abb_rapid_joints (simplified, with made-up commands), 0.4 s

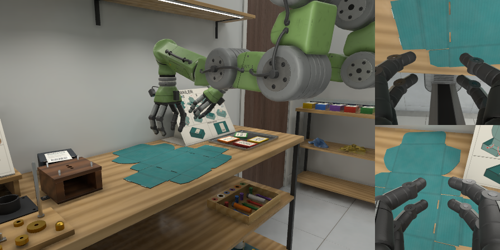R joints 9 -12 97 7 46 -67 80, 676 -195 181, 62 30 -72, 27 -95 -16, 29, tips 18 -23 146, 18 23 147, -18 23 147, -18 -23 147. L joints -13 6 76 25 130 134 -127, 561 83 173, 0 1 -100, 0 -100 -1, 60, tips 18 38 147, 18 -38 147, -18 -38 147, -18 38 147. Torso joints 767. Base. Camera -109 707 377, 67 -72 -20, -73 -68 -1
T_ROB_R: MoveAbsJ [8.8,-11.7,96.7,7.3,45.7,-67.2,79.7], v10, fine, tool0;
T_ROB_R: g_MoveTo 29.5;
T_ROB_R: Set_thumb [18.4,-22.6,146.3];
T_ROB_R: Set_index [18.4,22.8,147.0];
T_ROB_R: Set_middle [-18.4,23.0,146.8];
T_ROB_R: Set_ring [-18.4,-23.0,146.8];
T_ROB_L: MoveAbsJ [-13.1,5.7,75.7,24.5,130.0,134.4,-126.9], v10, fine, tool0;
T_ROB_L: g_MoveTo 60.0;
T_ROB_L: Set_thumb [18.5,38.0,146.6];
T_ROB_L: Set_index [18.4,-38.0,146.7];
T_ROB_L: Set_middle [-18.4,-38.0,146.7];
T_ROB_L: Set_ring [-18.4,37.9,146.7];
Set_torso [766.8];
Set_base [0.0,0.0,0.0];

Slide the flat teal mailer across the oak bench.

T_ROB_R: MoveAbsJ [8.4,-11.4,96.5,7.2,45.2,-67.0,80.1], v150, fine, tool0;
T_ROB_R: g_MoveTo 29.6;
T_ROB_R: Set_thumb [18.4,-23.5,146.6];
T_ROB_R: Set_index [18.4,23.0,147.1];
T_ROB_R: Set_middle [-18.4,23.2,146.8];
T_ROB_R: Set_ring [-18.4,-23.2,146.8];
T_ROB_L: MoveAbsJ [-12.7,5.9,75.4,24.5,130.3,134.2,-127.1], v150, fine, tool0;
T_ROB_L: g_MoveTo 60.5;
T_ROB_L: Set_thumb [18.4,38.3,146.6];
T_ROB_L: Set_index [18.4,-38.3,146.7];
T_ROB_L: Set_middle [-18.4,-38.3,146.7];
T_ROB_L: Set_ring [-18.4,38.3,146.7];
Set_base [-8.6,-38.4,-1.5];
